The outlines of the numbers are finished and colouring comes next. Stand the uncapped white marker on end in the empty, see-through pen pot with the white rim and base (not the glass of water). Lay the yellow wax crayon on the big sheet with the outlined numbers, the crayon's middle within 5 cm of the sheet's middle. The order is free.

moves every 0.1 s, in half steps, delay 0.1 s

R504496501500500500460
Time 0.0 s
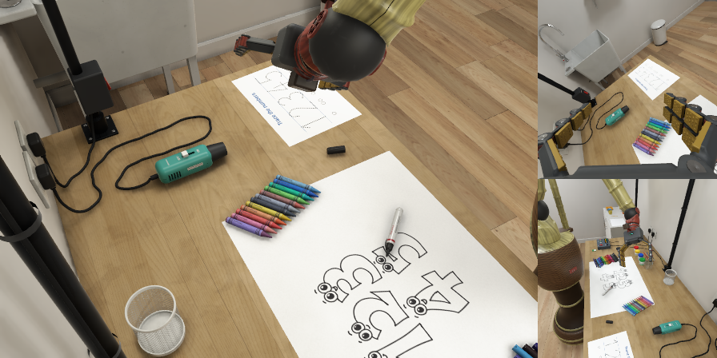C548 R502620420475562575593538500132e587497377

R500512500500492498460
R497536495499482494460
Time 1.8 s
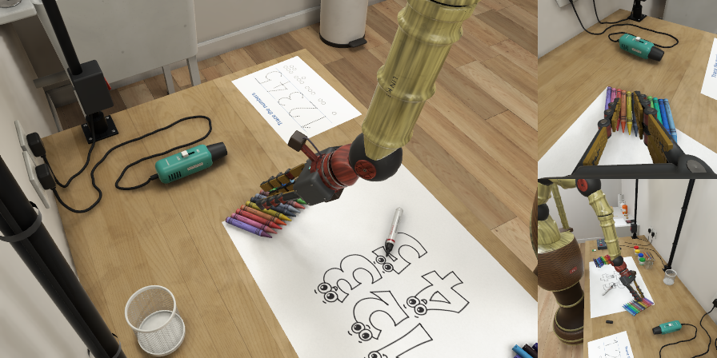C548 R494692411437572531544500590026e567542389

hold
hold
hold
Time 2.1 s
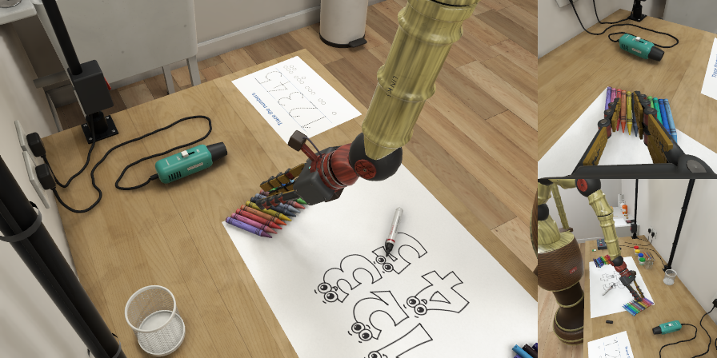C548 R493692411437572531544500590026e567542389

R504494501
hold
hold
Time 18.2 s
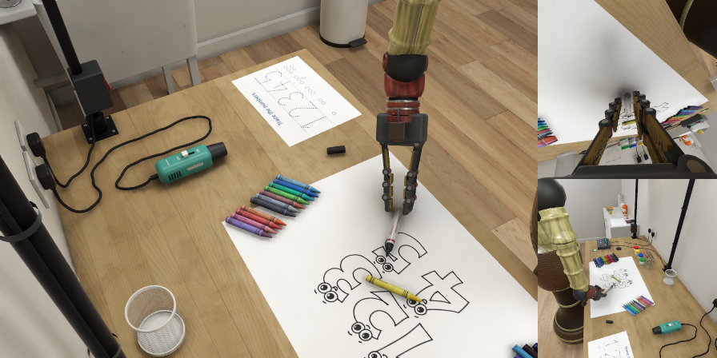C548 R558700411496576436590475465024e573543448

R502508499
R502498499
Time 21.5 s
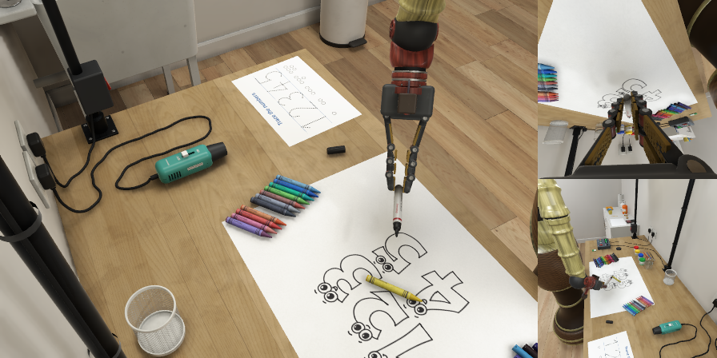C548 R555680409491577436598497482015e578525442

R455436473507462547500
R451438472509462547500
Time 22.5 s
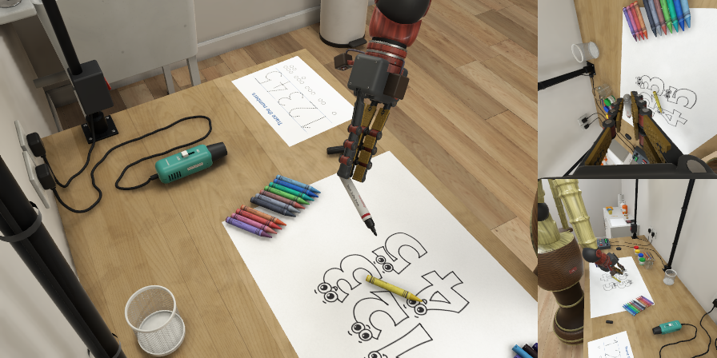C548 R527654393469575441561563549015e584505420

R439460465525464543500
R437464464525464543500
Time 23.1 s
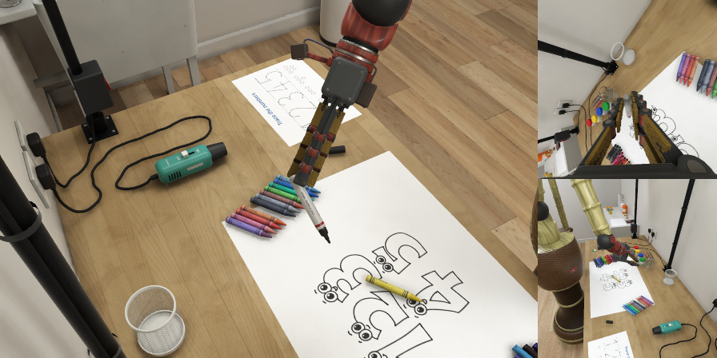C548 R507644382458574447506560579015e585500406

R434470466534466539500
R437474464534466537500
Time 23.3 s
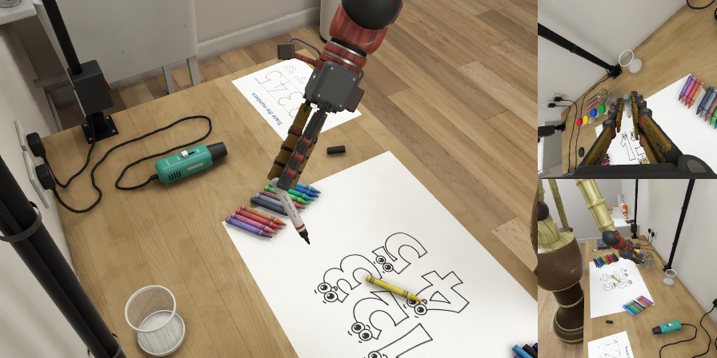C548 R500641378454573450488551585015e586500403

R435476464535466535500
R435478462535466535500
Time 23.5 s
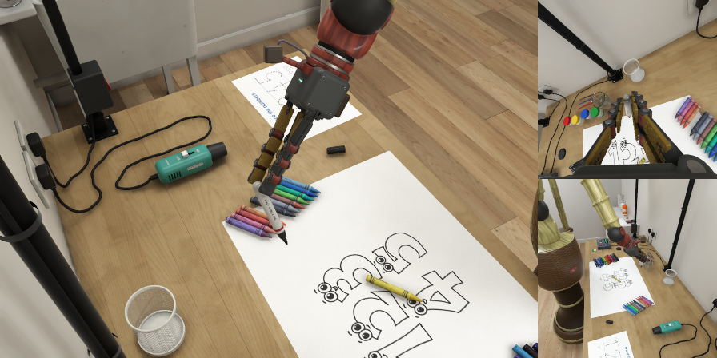C548 R494639374451573453472538588015e586500399

R435482464537466534500
R437486464538468532500
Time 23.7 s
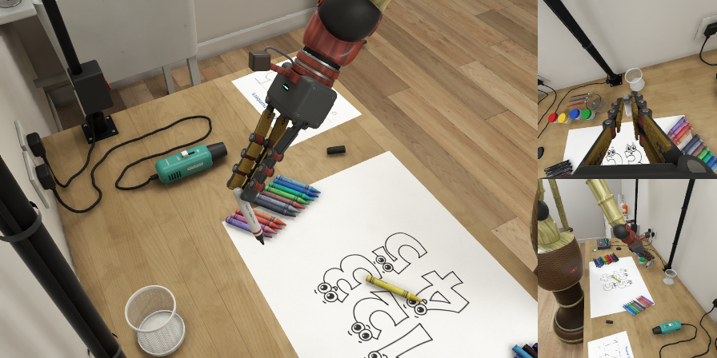C548 R487637370448573456457522588015e585502395

R446496469525478523500
R457506475514488512500
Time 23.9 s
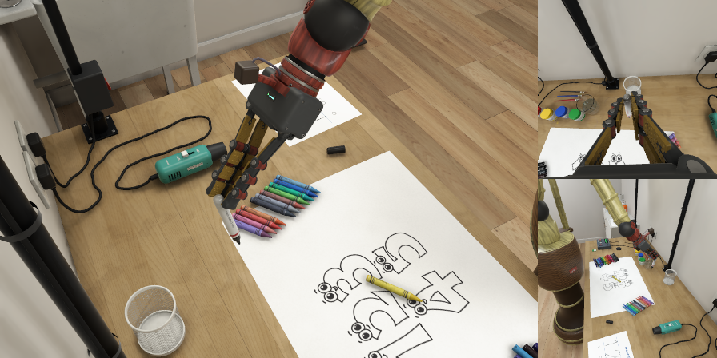C548 R480637366445573459446506584015e584503392

R478508489
hold
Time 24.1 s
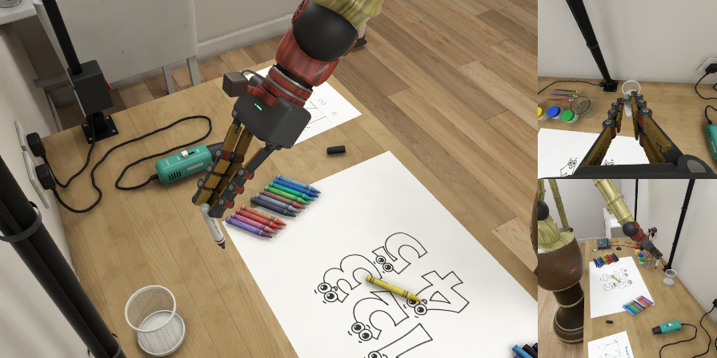C548 R476638364444572460443502582015e582506390

R503496503
hold
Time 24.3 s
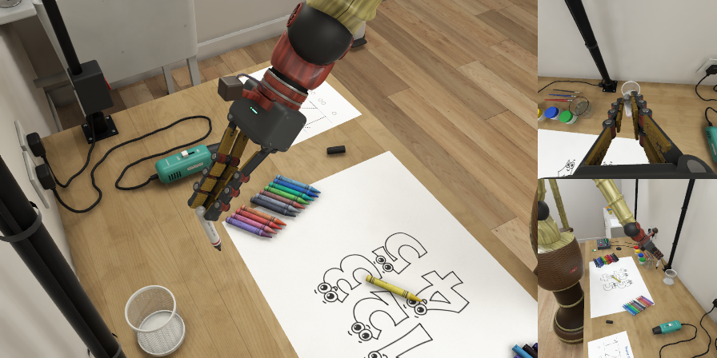C548 R475638364444572460443502582015e581507389

R504496501
hold
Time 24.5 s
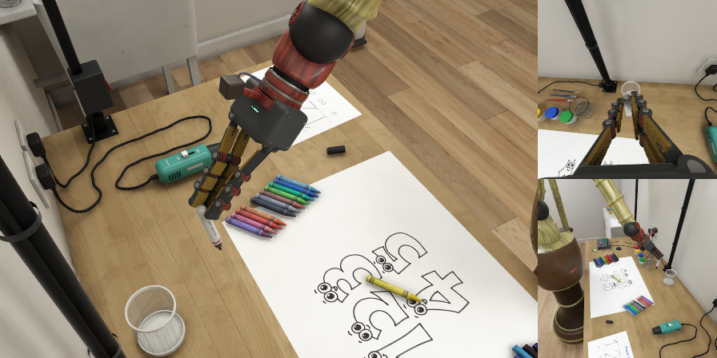C548 R475638364444572460444502583015e582506389

hold
R503496503
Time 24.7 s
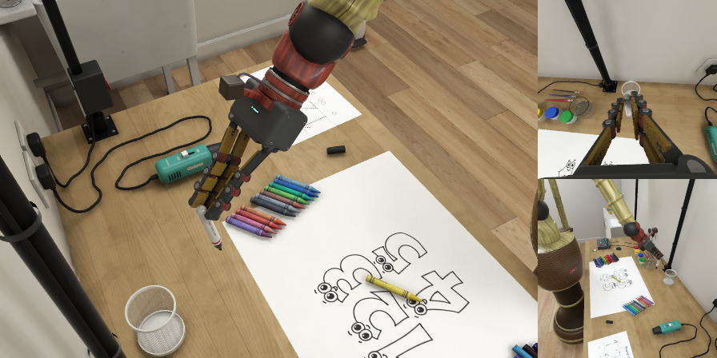C548 R475638364444572460444502583015e581507389

R505496505
hold
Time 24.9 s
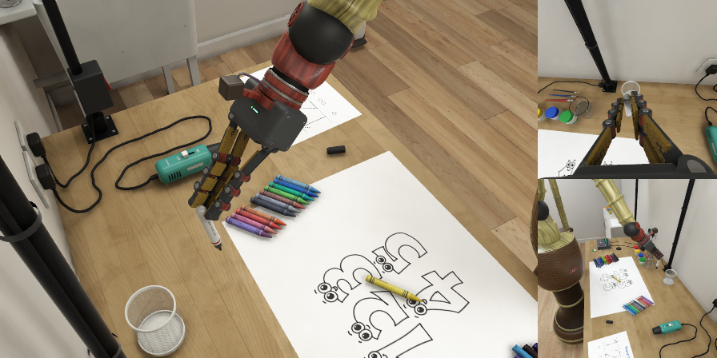C548 R475638364444572460444502583015e581507389

hold
hold
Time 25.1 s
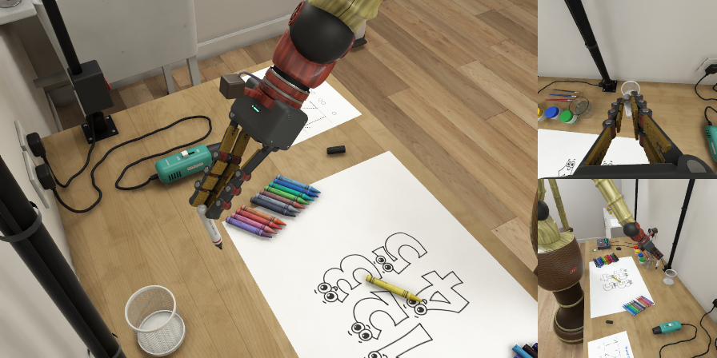C548 R475638364444572460444502583015e582506389

R486498488
R466500478
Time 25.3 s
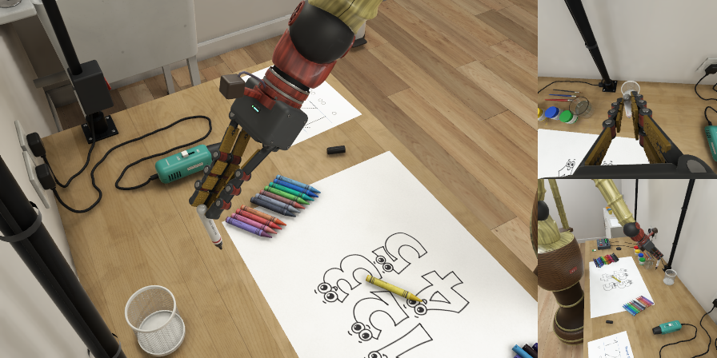C548 R475638364444572460444502583015e582506389

R439506461
R425510451
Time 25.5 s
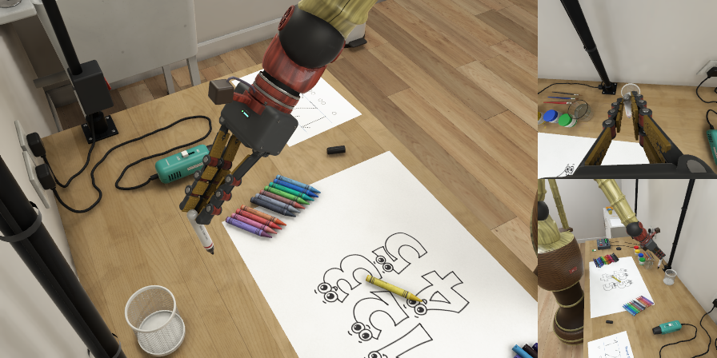C548 R471639361444573460444502583015e579508388

R418516447
R419524450
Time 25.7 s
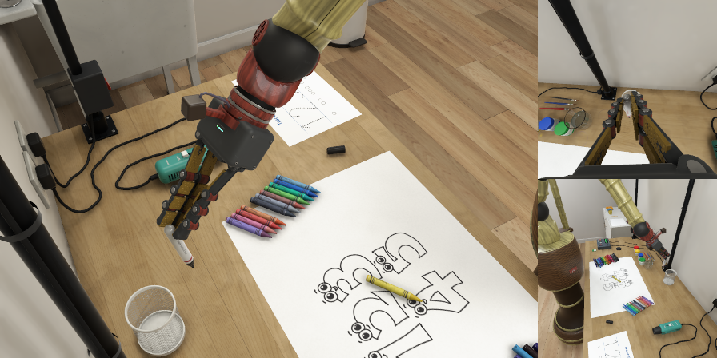C548 R462640356445573460443502582015e574511386

R432544457
R449564465
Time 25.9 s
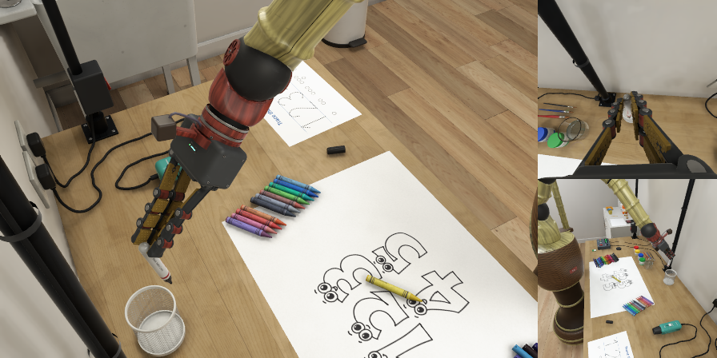C548 R454644350445573460443503582015e568517383

R470584480
R484590490
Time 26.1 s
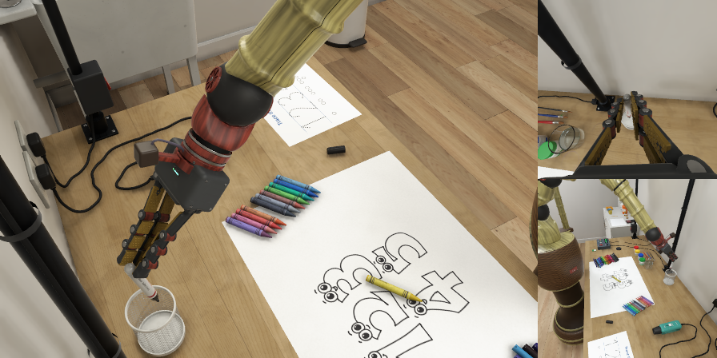C548 R449652347445573460443503582015e563524381

R497588497
R502578499
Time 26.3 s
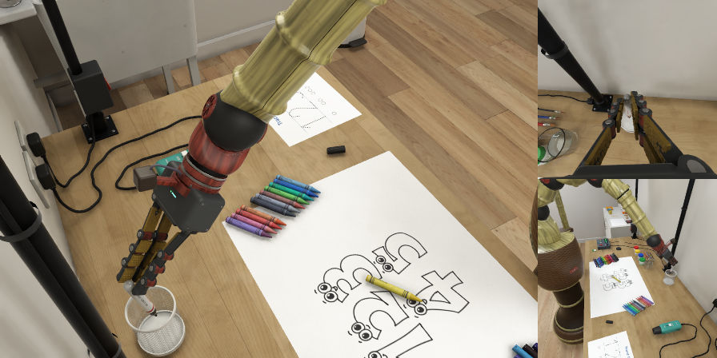C548 R447661346445573460443503582015e560532380

R504560501
R506546501
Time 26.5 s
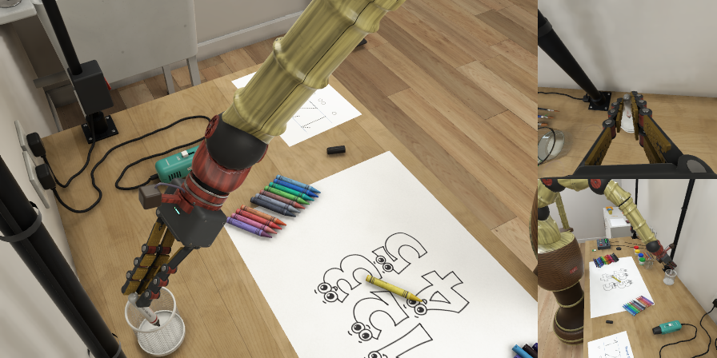C548 R447669346444573460443502582015e558539379

R506532501
R506524501500500502512
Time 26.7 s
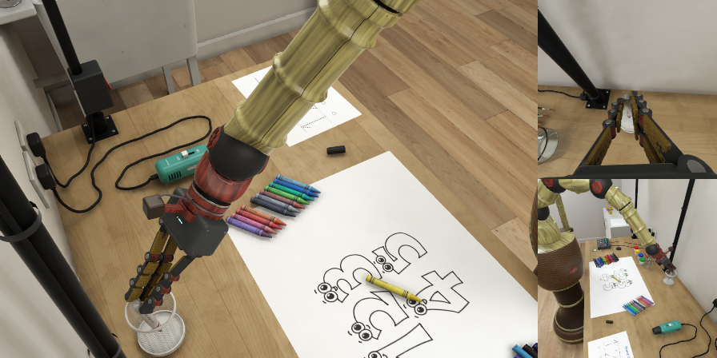C548 R447674346444573460443502582015e557544379

R504510501
R503502503
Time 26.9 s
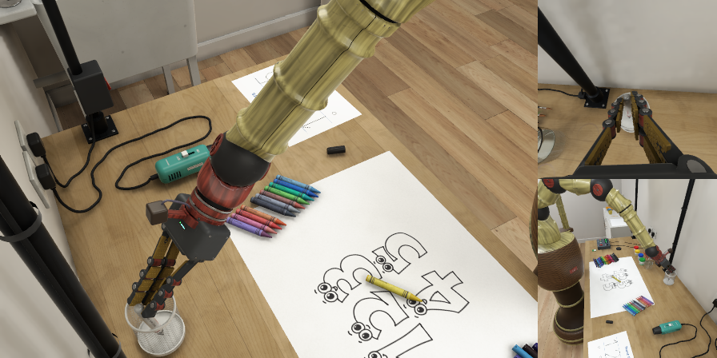C548 R447676346444572460443502582015e557547379

hold
hold
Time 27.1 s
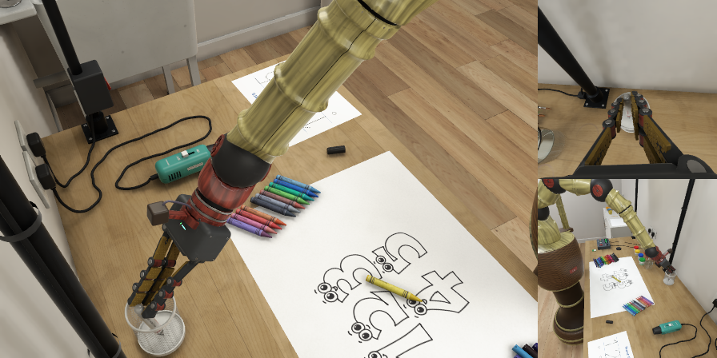C548 R447676346444572459443502582015e557547379

hold
hold
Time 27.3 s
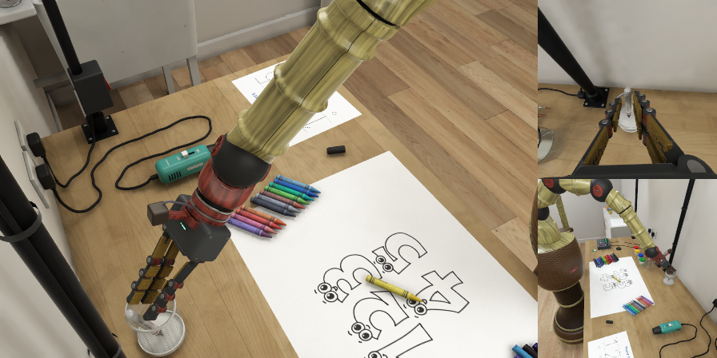C548 R447677346444572460443502582026e557548379

hold
hold
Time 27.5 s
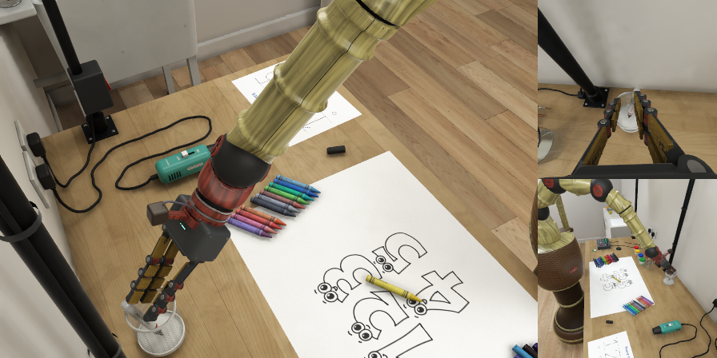C548 R447677346444572460443502582027e557548379

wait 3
R504494499
hold
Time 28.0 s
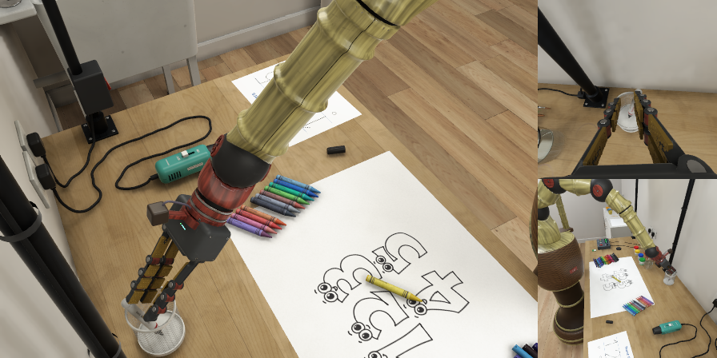C548 R447677346444572460443502582027e557548379

hold
hold
